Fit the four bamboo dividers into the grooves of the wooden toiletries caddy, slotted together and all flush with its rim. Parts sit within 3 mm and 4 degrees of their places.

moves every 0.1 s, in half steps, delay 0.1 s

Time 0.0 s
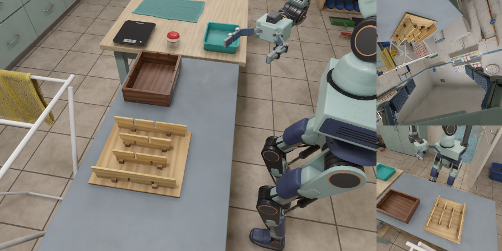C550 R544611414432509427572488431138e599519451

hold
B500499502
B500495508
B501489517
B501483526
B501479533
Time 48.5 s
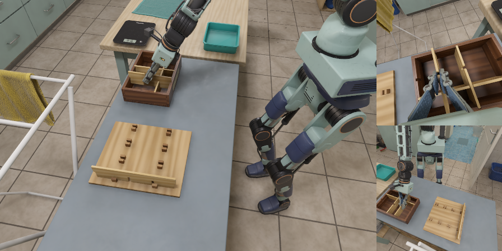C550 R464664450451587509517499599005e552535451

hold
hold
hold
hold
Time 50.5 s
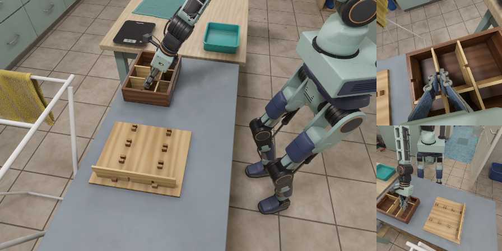C550 R464670450453588509518499598005e549540450

hold
R500500500
hold
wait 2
R500500500500500500524
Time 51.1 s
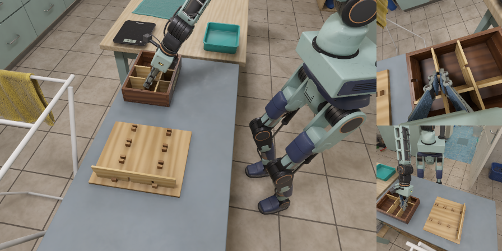C550 R464670450453588509518499598005e549540450

hold
hold
hold
hold
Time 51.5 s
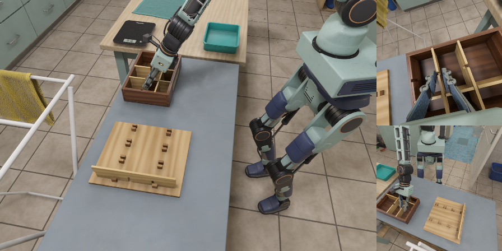C550 R464670450453588509518499598026e549540450

hold
R500498500
R500494500
R500478500
R500452500
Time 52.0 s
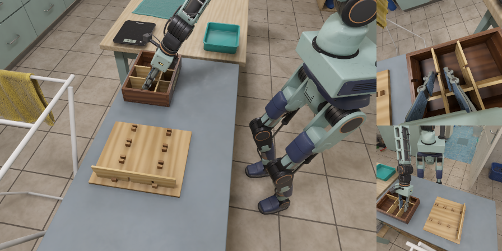C550 R464669450453588509518499598030e550539452

R501430494
R502426481
R501440457
R502466425499500502500
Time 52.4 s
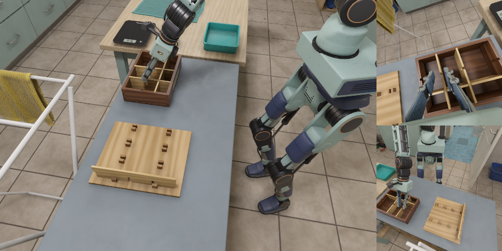C550 R464655447453588509518499598030e556531454

R502488399e497494445
R502498383501498503500e492504436
R501500379
R504500373501500503500
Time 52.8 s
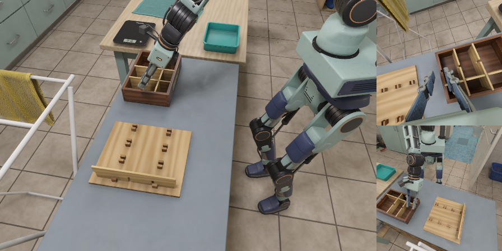C550 R464652428452587509517499599030e556530445

R503500375500500504500
R503500375
R503502375499498502500e493526439
R504500373501498503500e493532440
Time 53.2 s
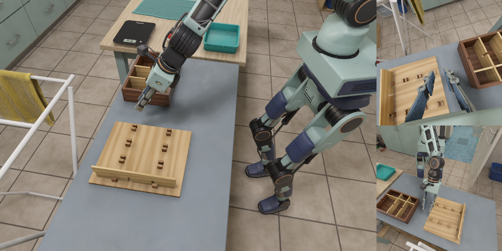C550 R465652398450586509517499599030e554535425

R505500376500498504500
R505500376
R502500377
R501502379500500504500
